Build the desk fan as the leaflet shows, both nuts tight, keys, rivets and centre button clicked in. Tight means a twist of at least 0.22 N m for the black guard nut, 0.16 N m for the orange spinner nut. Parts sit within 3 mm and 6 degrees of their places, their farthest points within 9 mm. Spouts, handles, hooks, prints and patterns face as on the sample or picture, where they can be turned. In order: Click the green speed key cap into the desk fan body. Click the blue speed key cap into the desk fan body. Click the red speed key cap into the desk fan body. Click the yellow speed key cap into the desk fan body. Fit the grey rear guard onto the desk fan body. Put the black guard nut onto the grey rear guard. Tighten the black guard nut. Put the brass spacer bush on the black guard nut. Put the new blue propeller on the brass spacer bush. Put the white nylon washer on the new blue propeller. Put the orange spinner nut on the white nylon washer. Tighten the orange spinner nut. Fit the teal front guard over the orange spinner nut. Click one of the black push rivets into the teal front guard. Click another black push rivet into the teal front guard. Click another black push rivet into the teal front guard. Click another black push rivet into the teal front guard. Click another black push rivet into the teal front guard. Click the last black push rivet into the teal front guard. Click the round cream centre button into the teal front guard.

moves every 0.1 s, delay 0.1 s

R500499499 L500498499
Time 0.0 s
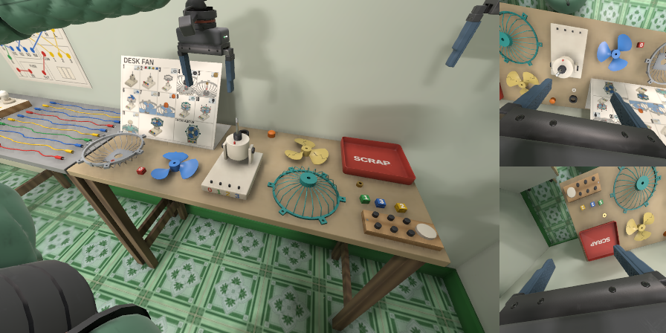C540 R614529356500600500407500536110e671492244 L473548385500600500407500536110e354513347

R500496499 L500496499
R500489498e499492505 L500489499e504491504
R501481498e499484505 L501481498e504482504
R501475498e499480506 L501475498e504477504
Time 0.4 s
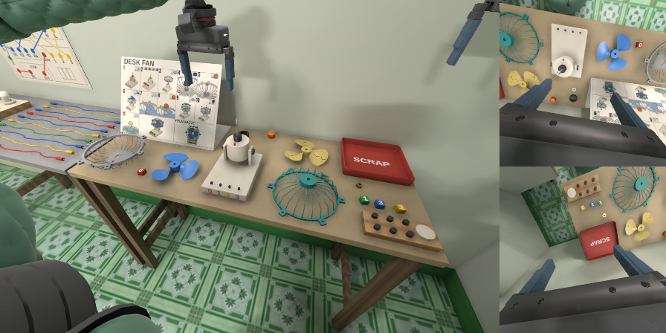C541 R614528356500600500407500536110e671493244 L473547385500600500407500536110e354514347

R500475498e499480506 L500474498e504478504
R500476499e498479506 L500475499e504478504
R500481499e499482506 L500482499e504480504
R500489499e500487506 L500489499e503485504
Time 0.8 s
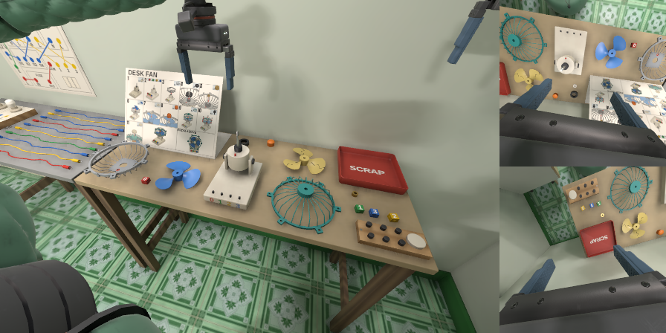C540 R614527356500600500407500536110e671493245 L473546385500600500407500536110e354513347

hold
R501499499
hold
hold
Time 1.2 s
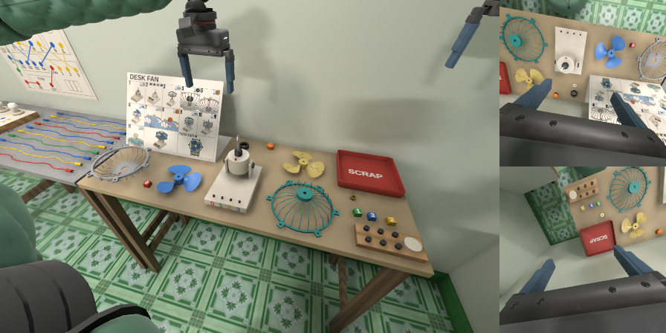C540 R614529356500600500407500536110e671493244 L473548385500600500407500536110e354513347

R499500498500501500500 L499498498
R496507497500504500500 L491500497
R492517495501509500460 L481503496
R486531493501516500460e501505505 L466507495
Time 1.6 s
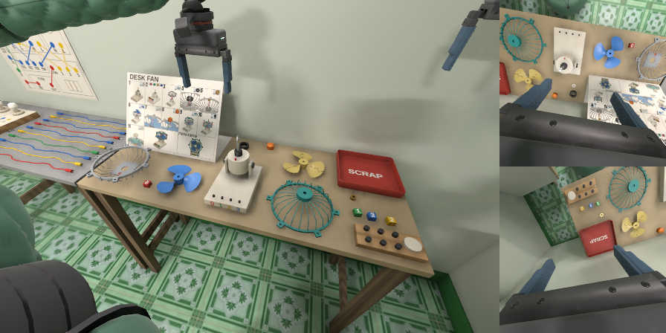C540 R612532355500600500409500540110e671493245 L470549385500600500407500536110e352514346

R481541492500521500460e500505507 L454510494
R477549491500523500460e500507510 L446512493
R476554491500525500460e500508513 L442514493
R477554491500526500500e499508516 L442515492
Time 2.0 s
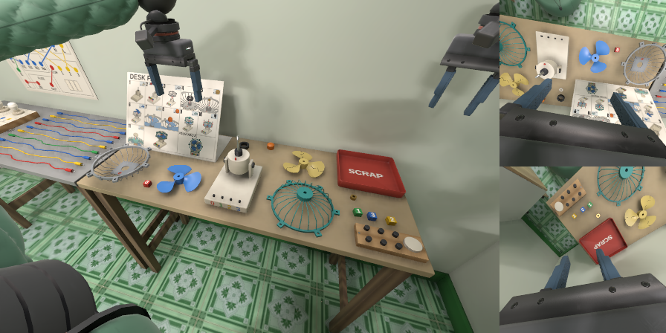C540 R604552352500600500426500568039e672495245 L449554383500600500407500536110e339526335

R478554491501525500500e498508517 L443514492
R478556490501525501500e497508519 L444514492
R478556490500525501500e496509523 L443514492
R478556490500525500500e495510527 L442514493
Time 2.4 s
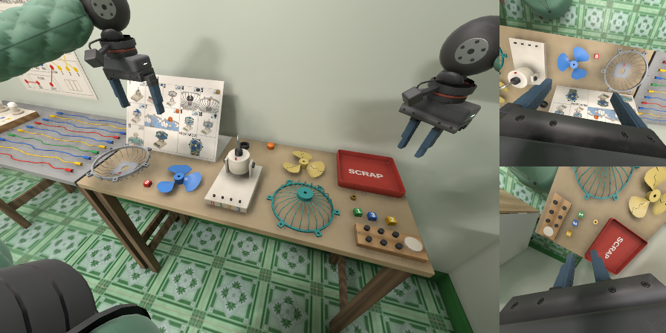C540 R594577349500600500458500591030e672497251 L424561380501600500407501536110e324544317

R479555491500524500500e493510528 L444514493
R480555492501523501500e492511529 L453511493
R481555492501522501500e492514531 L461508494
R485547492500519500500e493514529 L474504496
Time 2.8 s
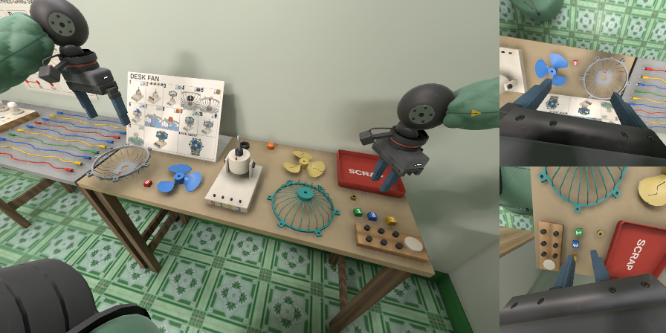C540 R585602345500600500492500600030e670501262 L401568378501600500407501536110e317561300

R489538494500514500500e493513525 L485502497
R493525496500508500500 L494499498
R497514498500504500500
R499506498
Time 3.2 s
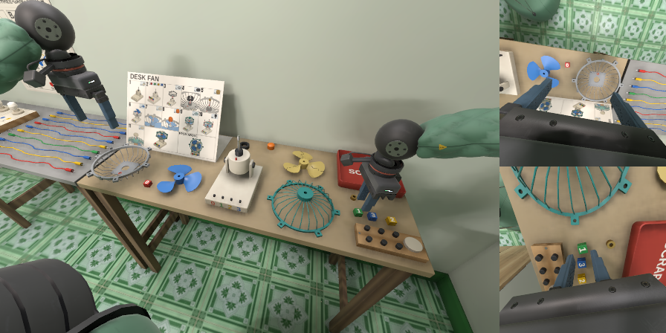C540 R580617344501600499511501599030e668506271 L395569377500600500407500536110e315566294

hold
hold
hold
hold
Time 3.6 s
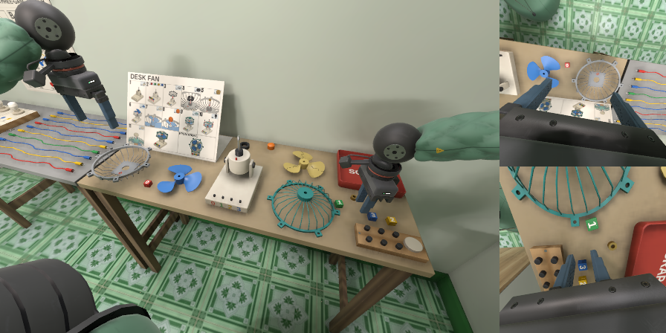C540 R580618343500600499511500599030e668507272 L395569377500600500407500536110e315566295

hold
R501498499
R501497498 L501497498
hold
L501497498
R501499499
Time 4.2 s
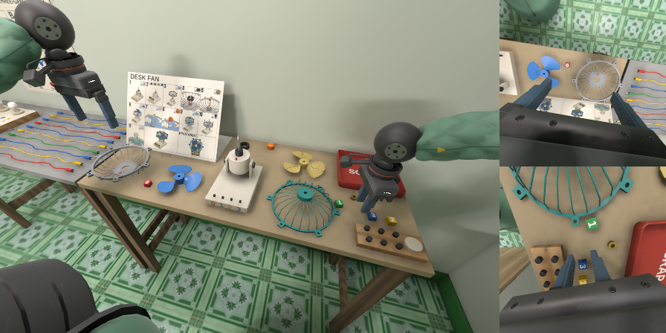C540 R580618343500600500511500599030e668507271 L395569377500600500407500536110e315566295

hold
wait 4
R498490501501499502500
R495483503501498505503
R490484506501493514500
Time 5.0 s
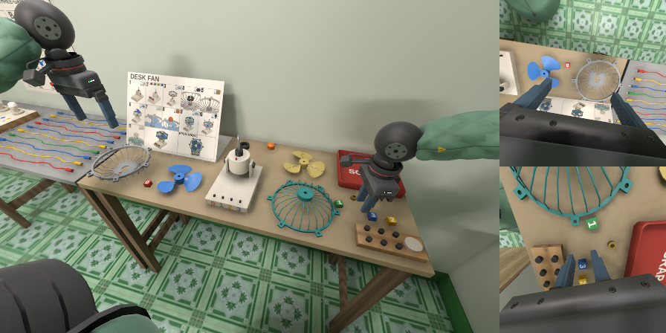C540 R580616344499600500511500599030e668507271 L395568377500600500407500536110e315566295

R484491509500487523500e519533488
R482498512500485526500e516542496
R481503513499487523500e510542506
R484510511499492514500e502531514
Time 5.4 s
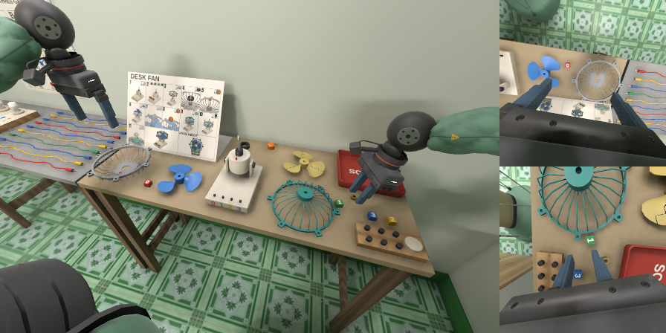C540 R573612348472596498495500600033e675518266 L395568377500600500407500536110e315566295

R489514508500498505500e496516516
R494509503e496507511
R499502500e498505506
Re499504504
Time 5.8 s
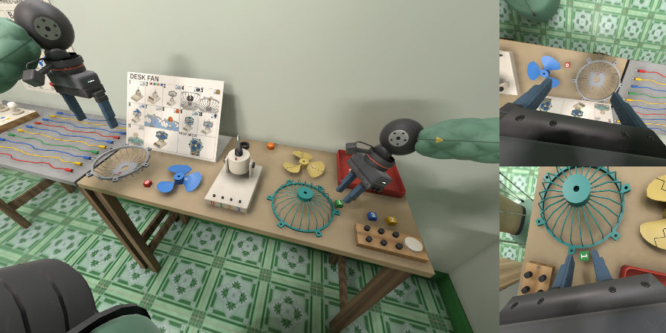C540 R568617352460592495488500599033e675526270 L395568377500600500407500536110e315566294

hold
R501500499
hold
hold
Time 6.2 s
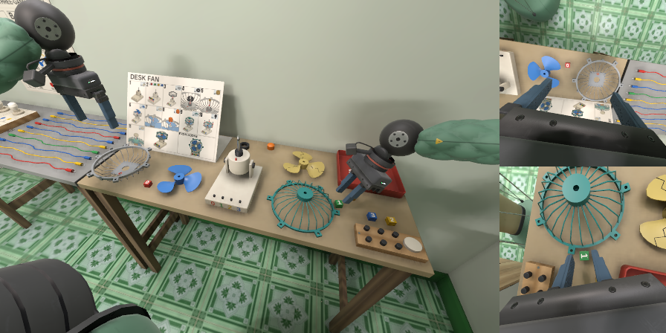C540 R568617352460592495488500599033e675527270 L395569377500600500407500536110e315566295

hold
hold
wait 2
R501503499
R501508498500499500500
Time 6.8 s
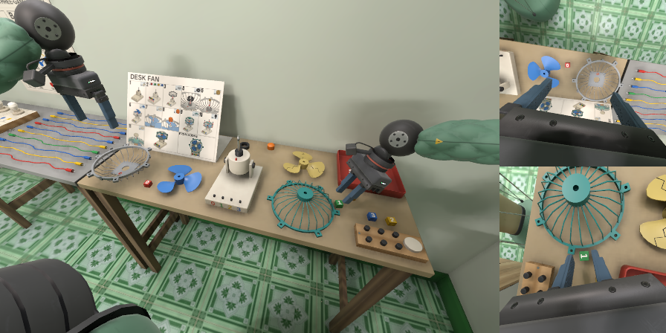C540 R568617352460592495488500599033e675527270 L395569377500600500407500536110e315566295

R500511498
R500512499e497506508
R501511499e497505507
R501510498e498506506
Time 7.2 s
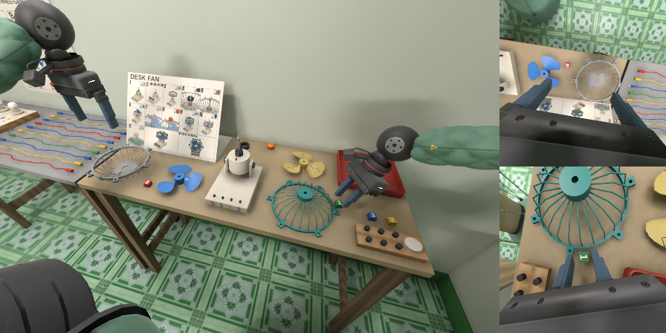C540 R568622352460592495487500599033e675529271 L395569377500600500407500536110e315566295

R500507498e498506506
R500504499e498505506
Re498503505
hold
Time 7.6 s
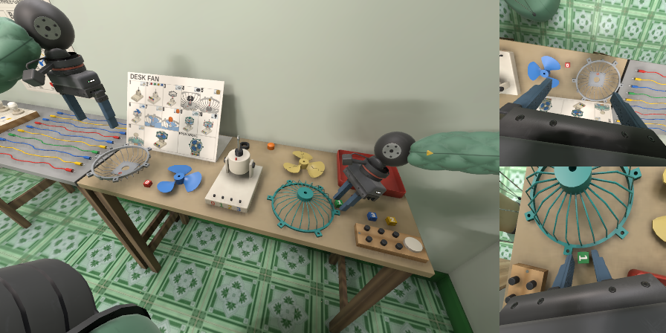C540 R568626352460592495487500599033e675530272 L395568377500600500407500536110e315566295

hold
R501499499500500500467
hold
hold
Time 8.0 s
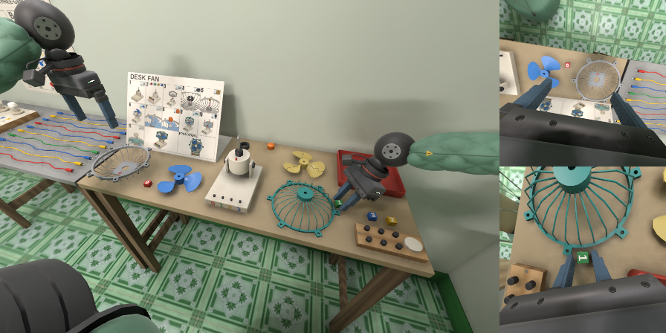C540 R568626352460592495487500599021e675530272 L395568377500600500407500536110e315566295

hold
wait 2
R500490498
R500481498
R500474499
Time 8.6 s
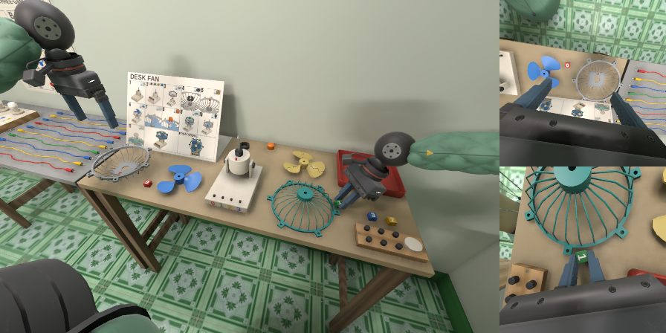C540 R568625352460592495487500599019e675530271 L395569377500600500407500536110e315566294

R501472499e499490497
R508480497e502493493
R514489494e505498489
R520496493e508503486
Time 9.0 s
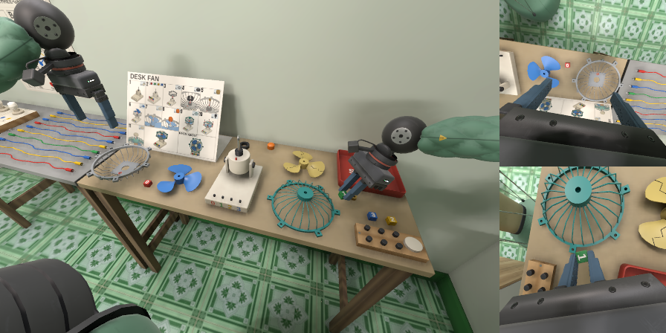C540 R570615351460592495487500599019e676525268 L395568377500600500407500536110e315566295

R523501492e508507486
R515509494e505509494
R507517497e501510503
R502522499e498510509
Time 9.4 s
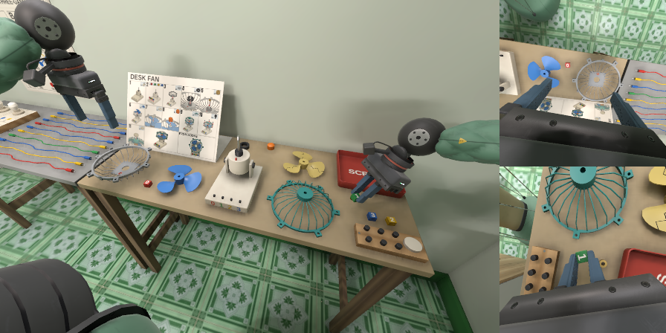C540 R577616349460591495487500599019e679527261 L395568377500600500407500536110e315566295

R500522499e499511508
R500516499e499509507
R501509499e499506506
Re498503506
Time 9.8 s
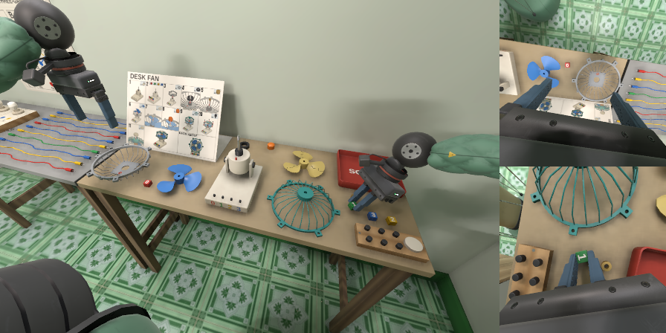C540 R578624348460592494487501599019e679531263 L395568377500600500407500536110e315566295

R500500498
hold
hold
R501499499500500501514
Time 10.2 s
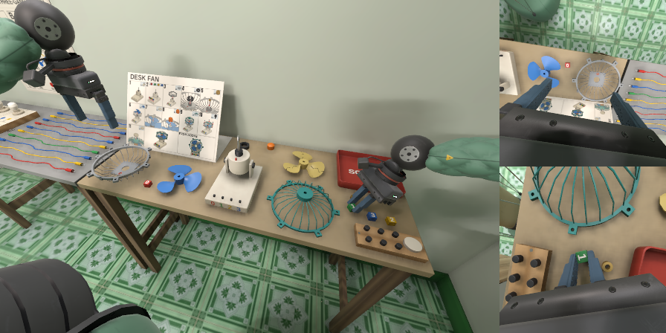C540 R578626349460592495487500599019e679532263 L395569377500600500407500536110e315566295

hold
hold
hold
R500497499
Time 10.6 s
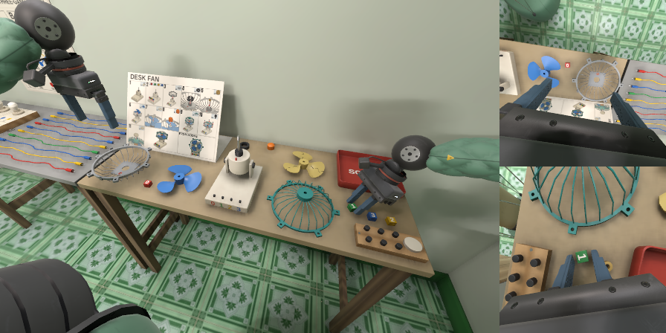C540 R578626349459591495487500599033e679532263 L395569377500600500407500536110e315566295

R500489499501500498500
R500481499501500495500
R501480499502500486500
R502483499503500477500e476456526
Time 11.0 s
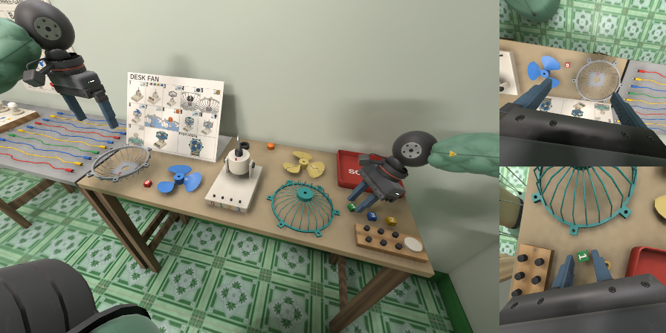C540 R578622348463593495487500599033e678529263 L395569377500600500407500536110e315566295

R500484500504500475500e470451530
R500485500503500477500
R501491499502500486500
hold
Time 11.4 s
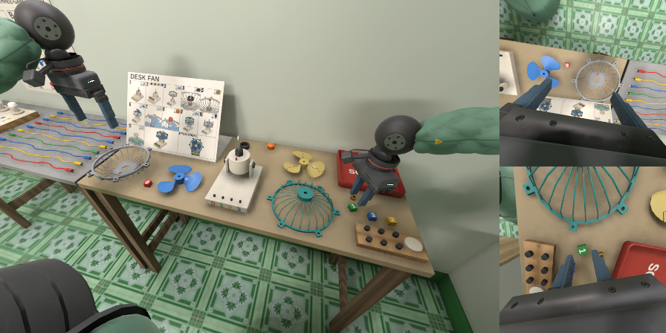C540 R578615349496600499487500599033e668510273 L395569377500600500407500536110e315566295

hold
hold
hold
hold
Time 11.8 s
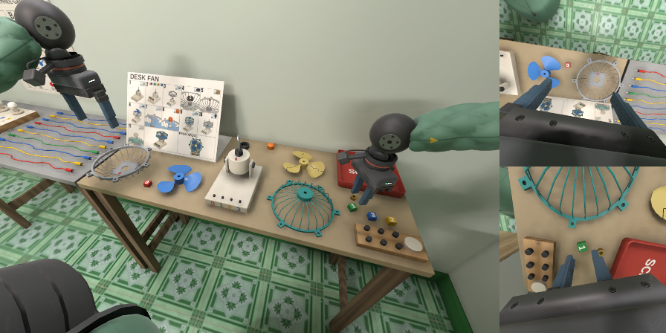C540 R578615349500600500487500599033e666508274 L395568377500600500407500536110e315566295

R499499499 L500499499
R499499499
hold
R500499498
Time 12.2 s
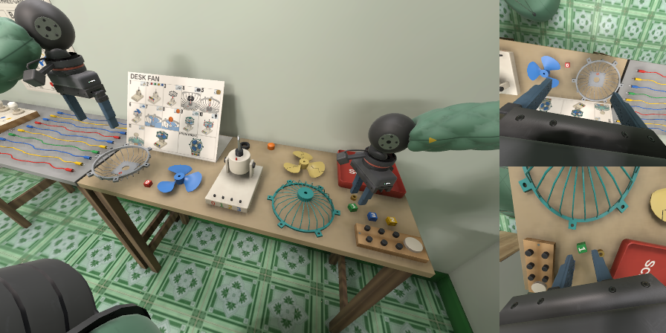C540 R578615349500600500487500599033e666508274 L395569377500600500407500536110e315566295

hold
hold
R500501499500500500497
R501504499
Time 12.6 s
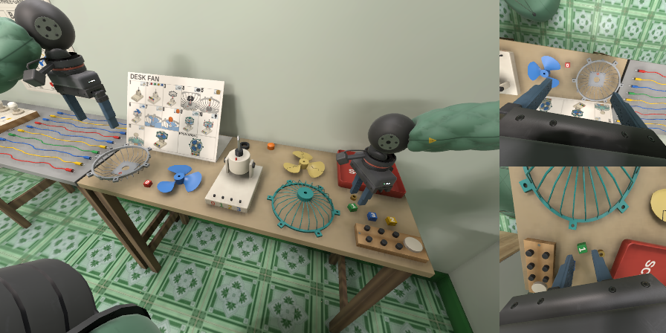C540 R578615349500600500487500599033e666508275 L395568377500600500407500536110e315566295

R501506499
R501505499
R500503499
hold
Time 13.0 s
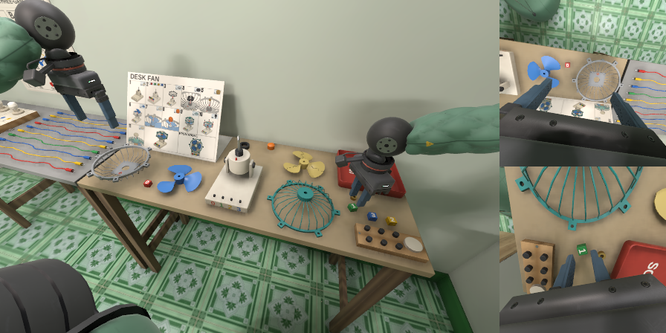C540 R578617349500600500487500599030e666509275 L395568377500600500407500536110e315566295

hold
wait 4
R501499499
R502499499
hold
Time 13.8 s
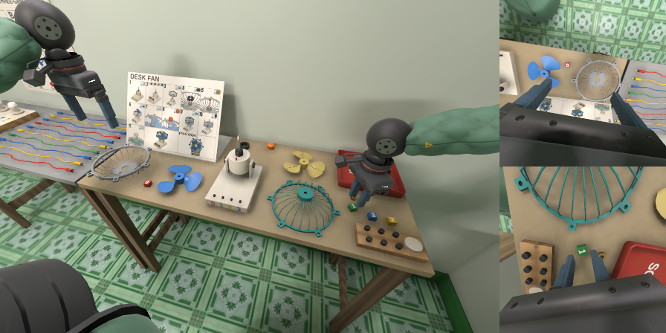C540 R578618349500600500487500599030e666509276 L395568377500600500407500536110e315566295

R502499499
hold
hold
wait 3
R500502498
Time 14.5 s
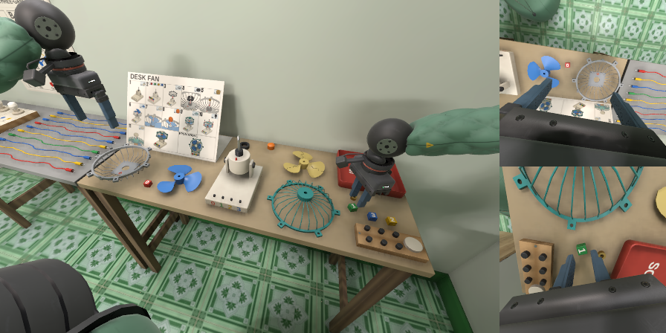C540 R578618349500600500487500599030e666509275 L395568377500600500407500536110e315566295

R499507498
R499511498500501500500
R500512498e496506510
R500512498e496505509
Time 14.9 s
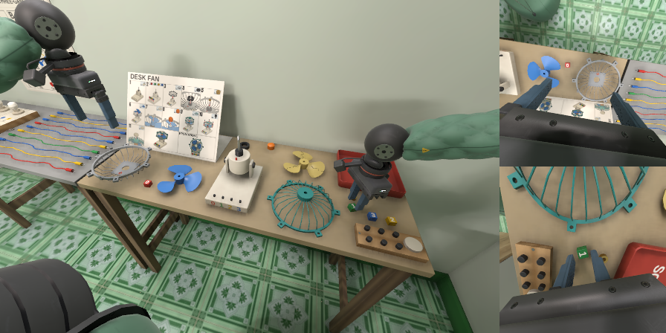C540 R578622348501600500488500599030e666511277 L395568377500600500407500536110e315566295

R500510499
R500507499
R500503499
R501501499
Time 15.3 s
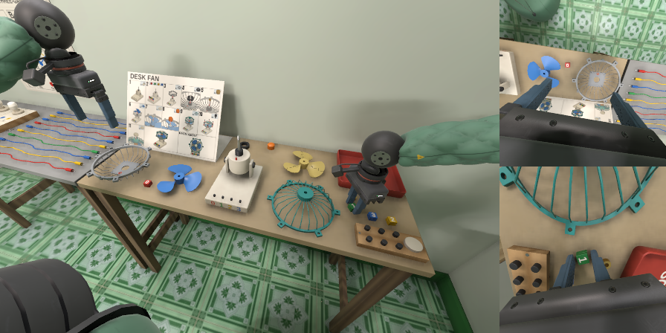C540 R578626348500600500488500599030e666512278 L395568377500600500407500536110e315566295

hold
R500499499500500500470
hold
hold
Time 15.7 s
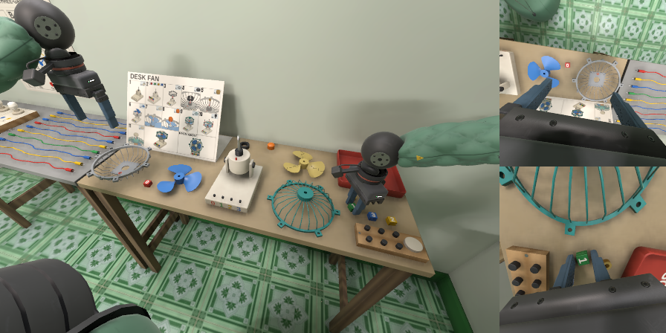C540 R578626348501600500488500599024e666513279 L395568377500600500407500536110e315566295

hold
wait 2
R500489499
R496478499
R484470499500502500500e490485506
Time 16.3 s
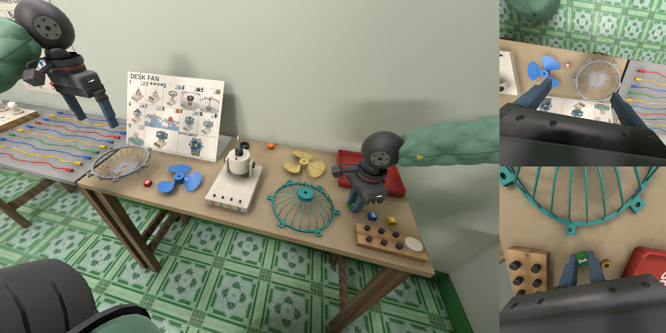C540 R578625348501600500488500599019e666512278 L395568377500600500407500536110e315566295

R469466500500504500500e481480516
R455468501500505500500e472479526
R446476501500506501500e466483534
R441483502500507501500e460486539
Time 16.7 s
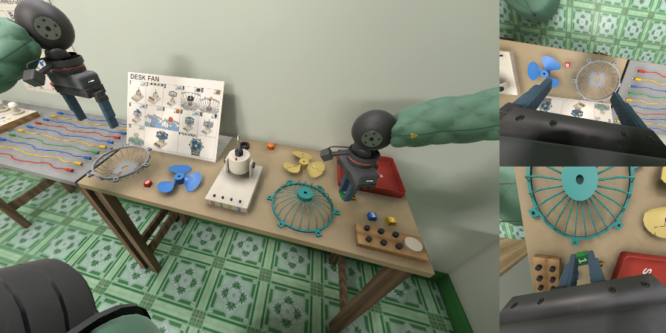C540 R565612349501600500493500600019e658503283 L395568377500600500407500536110e315566295

R441488502500507500500e457489541
R440491501500507500500e454491541
R441493501500507501500e453493538
R440496502501508501500e450496537
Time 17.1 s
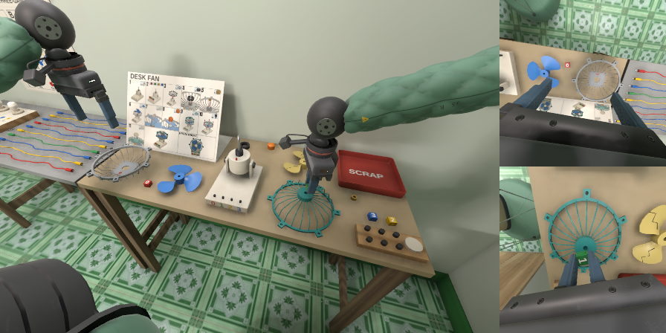C540 R538606350501600500504500600019e640496300 L395569377500600500407500536110e315566295

R438498502501508501500e446498537
R439500502500507501500e446500535
R439502501500507501500e444503533
R440504501500507500500e443505531
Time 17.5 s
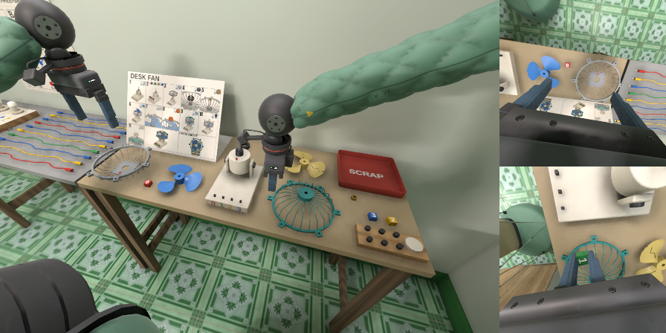C540 R512606352501600500516500599019e618493314 L395568377500600500407500536110e316565295

R442506502501507500500e443507528
R449507501501506501500e450508523
R461508500501504501500
R477508500500503501500
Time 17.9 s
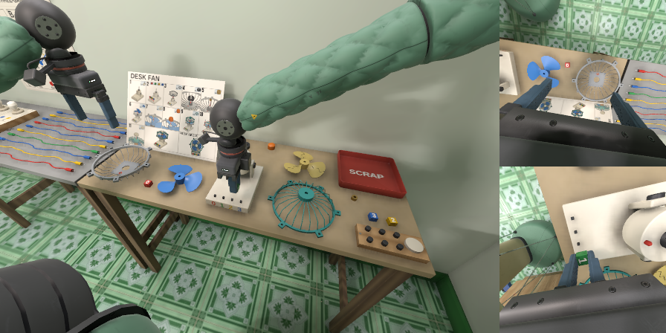C540 R486609353501600500526500597019e595494325 L396569376500600500407500536110e316565295

R489507500
R496503499
R499500499501500500500
hold
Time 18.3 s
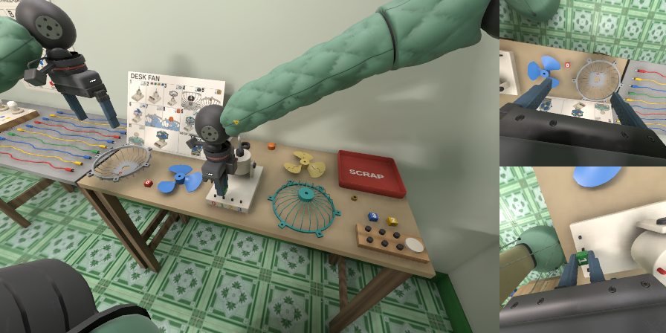C540 R479612353500600499528501596019e588497328 L396569376500600500407500536110e316565295

hold
hold
hold
hold
R501503499
